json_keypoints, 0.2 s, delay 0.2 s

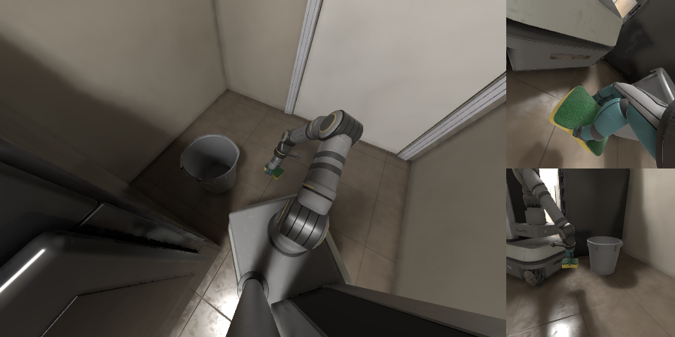R 397 -75 170, 9 -11 -99, -42 90 -14, 40, tips 13 10 105, 17 62 106, 3 64 106. Camera 4 141 968, 47 -12 -87, -25 -97 0
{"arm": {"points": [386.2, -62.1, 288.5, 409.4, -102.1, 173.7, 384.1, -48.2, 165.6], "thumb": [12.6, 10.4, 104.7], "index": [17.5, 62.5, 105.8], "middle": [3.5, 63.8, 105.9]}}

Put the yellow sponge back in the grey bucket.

{"arm": {"points": [403.4, -50.7, 318.9, 421.2, -85.6, 203.3, 404.5, -44.1, 197.0], "thumb": [13.0, 19.1, 104.2], "index": [17.4, 58.5, 104.9], "middle": [3.6, 59.7, 105.4]}}
